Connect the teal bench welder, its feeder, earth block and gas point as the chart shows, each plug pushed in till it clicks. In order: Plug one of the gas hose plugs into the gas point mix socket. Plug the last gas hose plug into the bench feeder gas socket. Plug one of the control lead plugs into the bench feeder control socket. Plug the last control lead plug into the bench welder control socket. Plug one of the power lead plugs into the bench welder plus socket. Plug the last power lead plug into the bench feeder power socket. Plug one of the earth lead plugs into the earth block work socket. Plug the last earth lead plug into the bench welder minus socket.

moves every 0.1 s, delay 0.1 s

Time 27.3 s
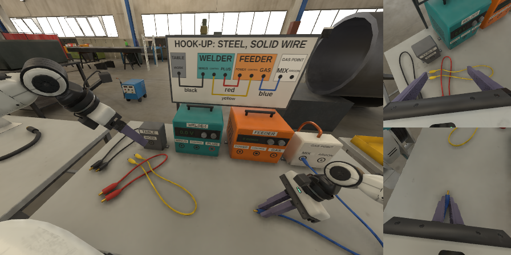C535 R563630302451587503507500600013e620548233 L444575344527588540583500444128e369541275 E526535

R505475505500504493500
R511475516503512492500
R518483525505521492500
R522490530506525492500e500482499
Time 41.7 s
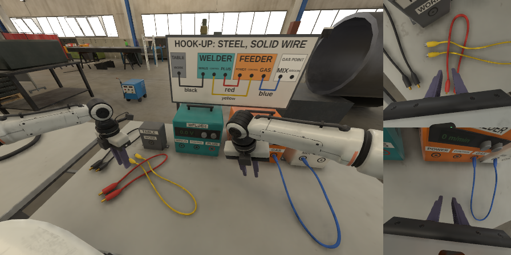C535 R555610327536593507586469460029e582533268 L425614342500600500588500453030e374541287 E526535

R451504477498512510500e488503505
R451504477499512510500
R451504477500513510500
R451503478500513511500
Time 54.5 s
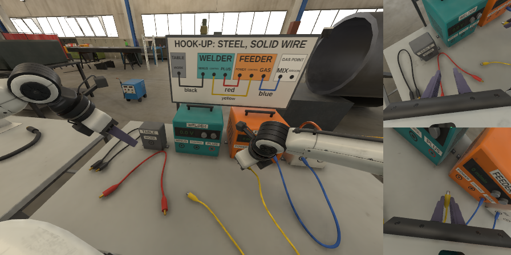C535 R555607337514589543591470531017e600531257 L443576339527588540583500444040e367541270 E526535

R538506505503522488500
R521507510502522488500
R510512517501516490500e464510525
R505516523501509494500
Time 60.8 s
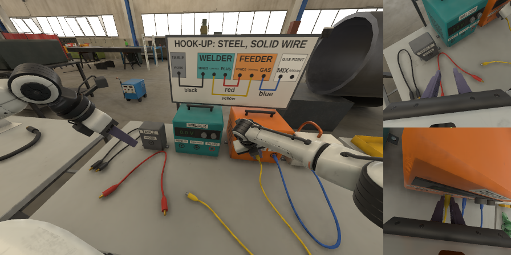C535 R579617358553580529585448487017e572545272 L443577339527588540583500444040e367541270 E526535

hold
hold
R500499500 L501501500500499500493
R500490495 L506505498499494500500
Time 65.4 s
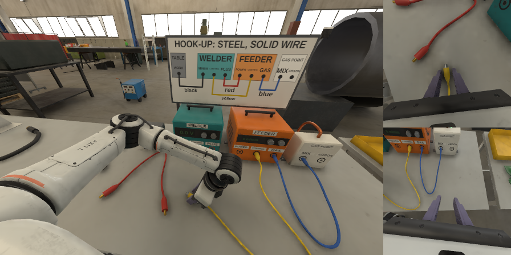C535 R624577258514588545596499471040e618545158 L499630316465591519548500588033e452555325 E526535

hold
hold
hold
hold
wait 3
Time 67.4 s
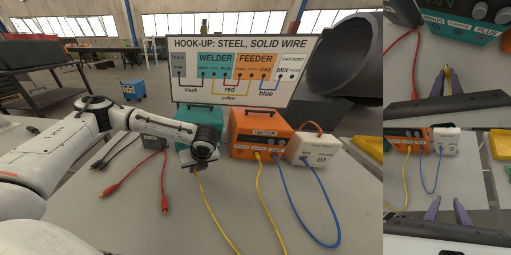C535 R624576258514588546596500471040e618544158 L501617340492593535597500523017e433542326 E526535

L504499532499522500500e483495497
L504501536500516500500
L504503532500510500500
L504504524
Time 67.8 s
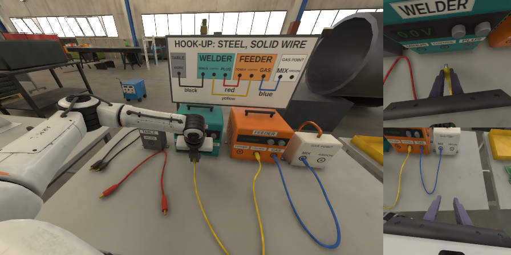C535 R624577258514588546596499471040e618544158 L503617354504594535599500489018e426541325 E526535

L503502513
L500500504
hold
L500500500
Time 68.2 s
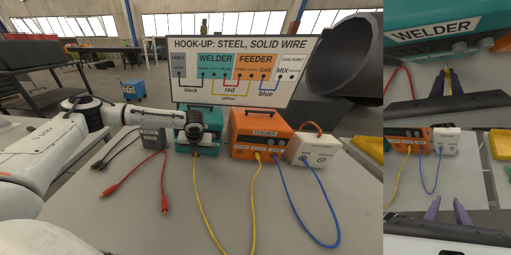C535 R624577258514588545596500471040e618545158 L504618361505594535599500485018e427542325 E526535

hold
hold
L501500506
L501500513
L502500514500501500500
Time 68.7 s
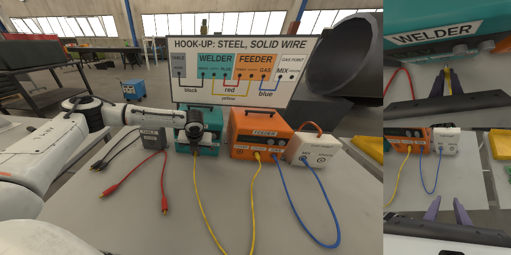C535 R624577258514588546596499471040e618545158 L504618363505594535599500486018e428542326 E526535

L502500511
L501500508
L500500506
L501500507
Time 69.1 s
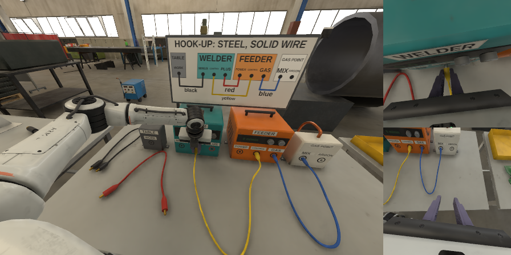C535 R624577258514588546596499471040e618545158 L504618368505594535599500485018e429542326 E526535

L502501508
hold
L501501504501500499500
hold
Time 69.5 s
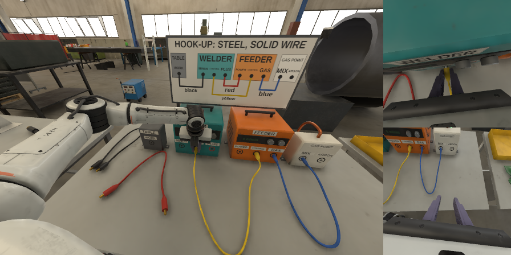C534 R624577259514588546596499471040e618545158 L505618369505594534599500485018e430542326 E526535

hold
L502501508
L502501512
L503501515
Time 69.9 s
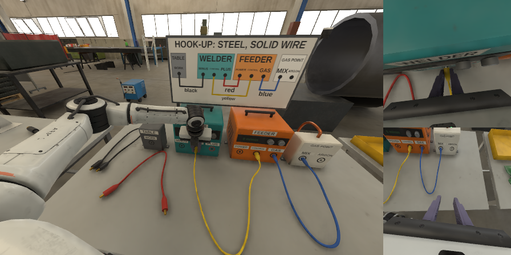C534 R624577259514588546596499471040e618545158 L505618370505594534599500485018e430543326 E526535

L503501516e505497501
hold
hold
hold
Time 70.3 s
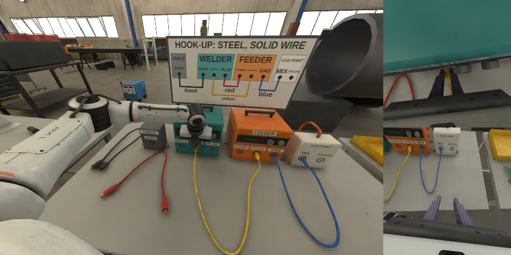C534 R624577259514588546596499471040e618545159 L505618371504594533599500485017e432542327 E526535

L502501510
L501501506
L501501501
L501501498
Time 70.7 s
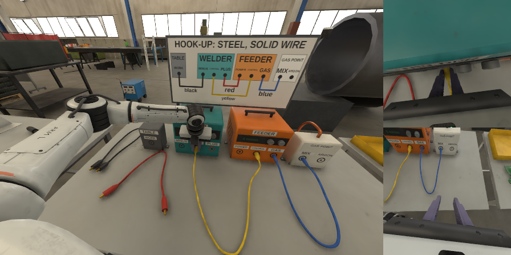C535 R624577258514588546596500471040e618545158 L505618370505594534599500485017e431542326 E526535

L501501498
hold
hold
L500501498500501500516
hold
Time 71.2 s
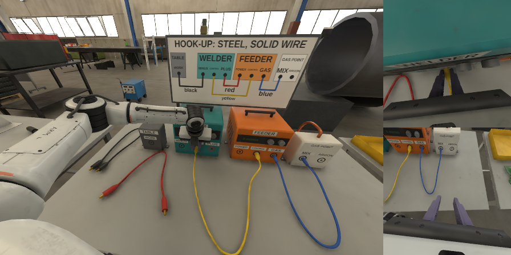C535 R624577258514588545596499471040e618544158 L505618370505593536599500485017e430542326 E526535

hold
L500501497499500500500
hold
hold
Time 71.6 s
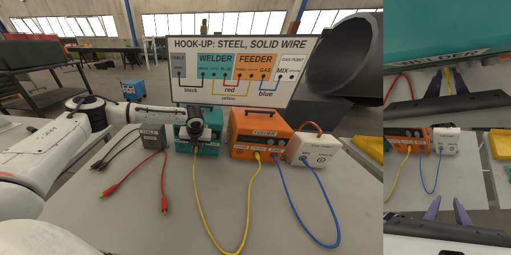C535 R624577258514588546596499471040e618544158 L505618369506593535599500485033e430542326 E526535

L500494497
L498483492
L492473486501501500500
L483470482501503500500
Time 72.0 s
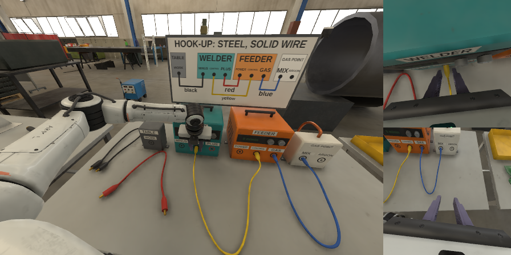C535 R624577258514588545596500471040e618544158 L504613367506593535599500485033e428540326 E526535

L473471481501505500500
L463475482502508500500
L456477482502509500503e446493477
L454478481502509499500e447493471
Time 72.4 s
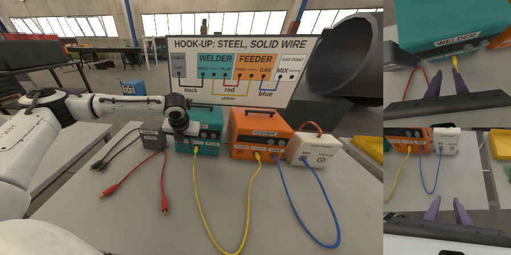C535 R624577258514588546596500471040e618545158 L490600358510592538597500475033e413536321 E526535

L455478481502510499504
L455478481502510500500
L455478481502509500500
L455478482502509500500
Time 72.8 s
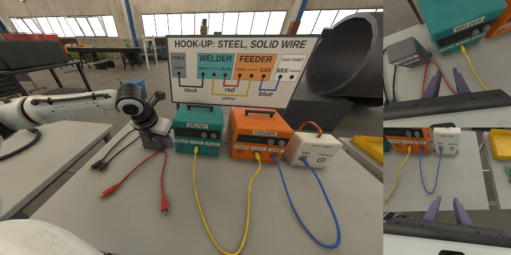C535 R624577258514588546596500471040e618545158 L470590350517590540592500461037e389535306 E526535

L455478482502510499500
L455479481501510499500
L460481483501508500503
L469485487501507500500
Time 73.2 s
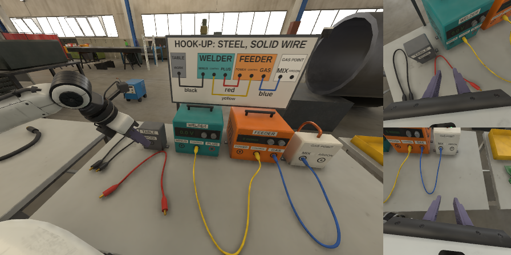C535 R624577258514588546596500471040e618545158 L451580342525588540586500448037e372541283 E526535

L480490492501505500500
L491496497
hold
hold
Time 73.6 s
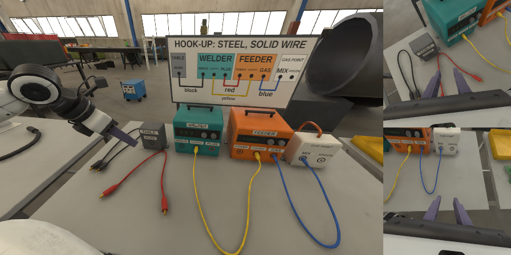C535 R624577258514588546596500471040e618545158 L444577339527587540582500443040e368545271 E526535

hold
hold
hold
B500500505
B500500518
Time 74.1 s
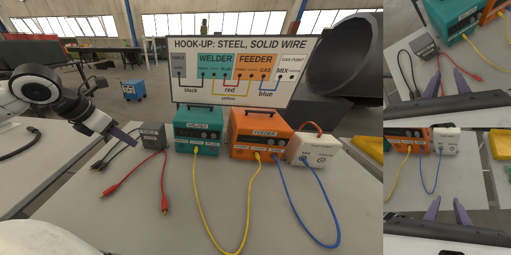C535 R624577258514588545596499471040e618544158 L443577339527588540583500444040e368545272 E526535

R499500501 L499500500 B500500535
B500500549
L499500500 B500500558
B500500561
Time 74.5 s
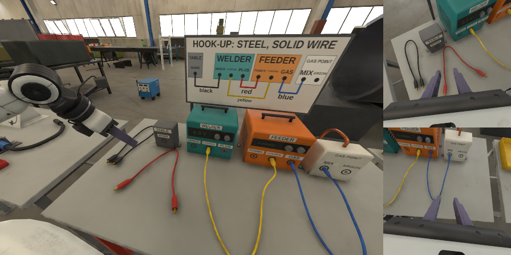C535 R623577259514588546596500471040e617544155 L443577339527588540583500444040e369545274 E526535

R500500501 B500500558
B500500548
R500500500 B500500533
R501500498 B500500515
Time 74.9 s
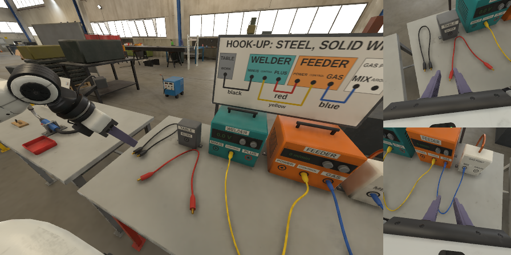C535 R623577259514588545596499471040e617544157 L443577339527588540583500444040e369545273 E526535

R501500498 L501500500
hold
hold
hold
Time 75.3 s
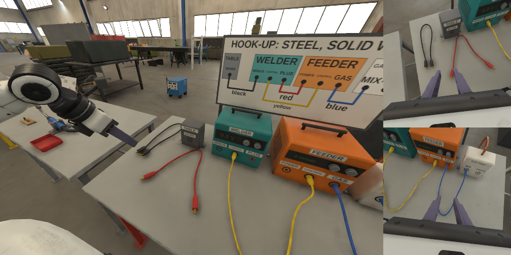C535 R624577259514588545596500471040e618544158 L443577339527588540583500444040e368545271 E526535

hold
B495500500
B486500500
B474500500
B463500500
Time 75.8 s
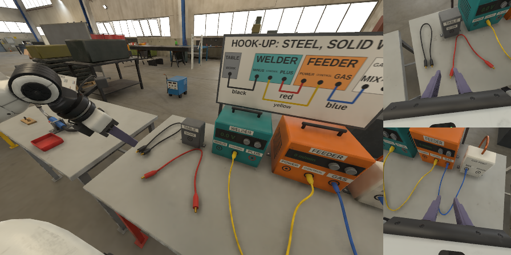C535 R623577258514588545596500471040e617544157 L443577339527588540583500444040e368544271 E526535

B454500500
B447500500
B441500500
B438500500
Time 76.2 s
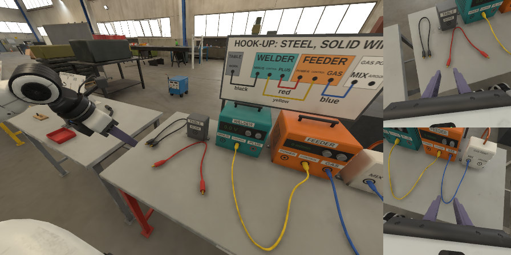C535 R624577258514588545596500471040e618544158 L443577339527588540583500444040e368545271 E526535

B437500500
B438500500
B442500500
B447500500
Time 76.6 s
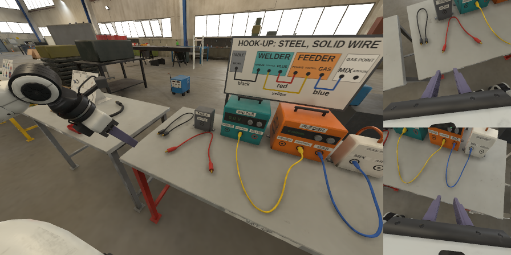C535 R624577259514588546596499471040e618544158 L443577339527588540583500444040e368545272 E526535

B455500500
B464500500
B474500500
B485500500
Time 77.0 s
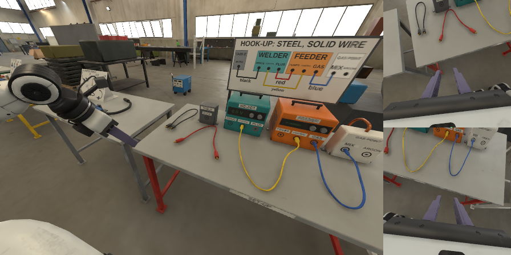C534 R624577259514588546596499471040e618545158 L443577339527588540583500444040e368545272 E526534

B496500502
B501500510
B501500522
B500500535
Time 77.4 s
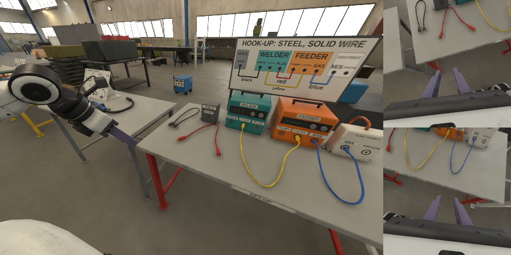C535 R624577258514588546596500471040e618544158 L443577339527588540583500444040e368545271 E526535

R499499500 L498500499 B499500546
B499500556
R500500501 B499500564
B500500569
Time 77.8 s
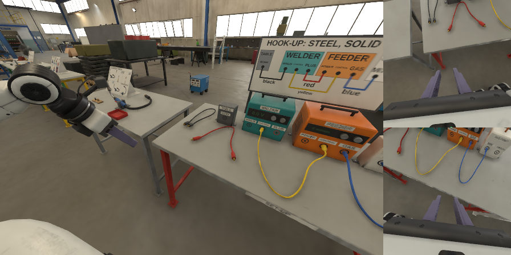C535 R623577259514588545596500471040e618544158 L443577339527588540583500444040e368545271 E526535

L499500499 B500500572
B500500573
R499500500 B500500572
B500500568
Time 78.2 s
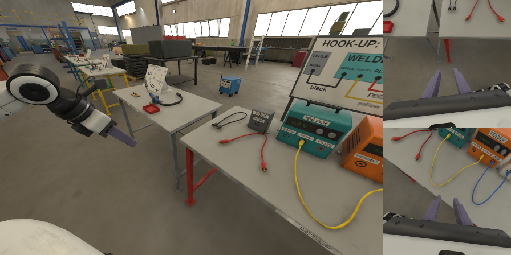C535 R624577259514588545596500471040e618544158 L443577339527588540583500444040e368545271 E526535

B500500562
B500500553
L501500500 B500500543
R501500499 B500500532
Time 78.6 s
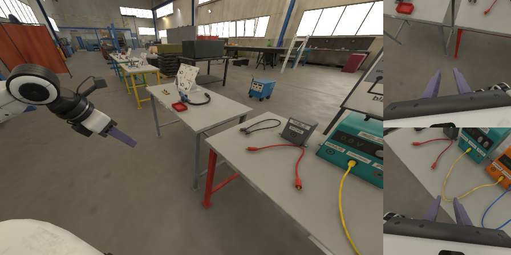C535 R623577259514588545596499471040e618544158 L443577339527588540583500444040e368545271 E526535

L501500501 B500500519
B501500507
R500500499 L501500500 B506500501
L501500500 B515500499
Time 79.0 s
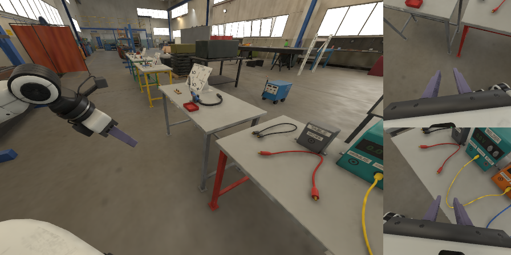C535 R624577259514588545596499471040e618544158 L443577339527588540583500444040e368545271 E526535

B525500500
R501501502 B534500500
B543500500
B550500500
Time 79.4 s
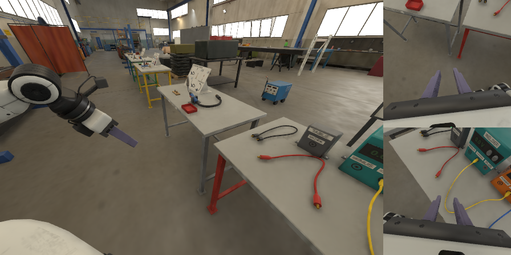C534 R624577259514588546596499471040e618544158 L443577339527588540583500444040e368545272 E526534

B556500501
B561500500
B564500500
B565500500
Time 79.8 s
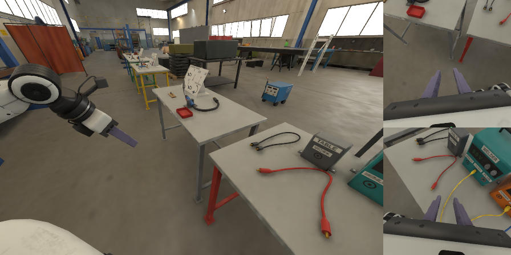C535 R624577259514588546596499471040e618544158 L443577339527588540583500444040e368545272 E526535

B566500500
B565500500
B562500500
B557500500
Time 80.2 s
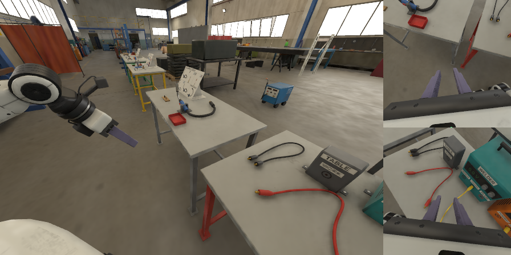C535 R624577258514588545596500471040e618544158 L443577339527588540583500444040e368545271 E526535

B552500500
B545500500
B537500500
B529500500
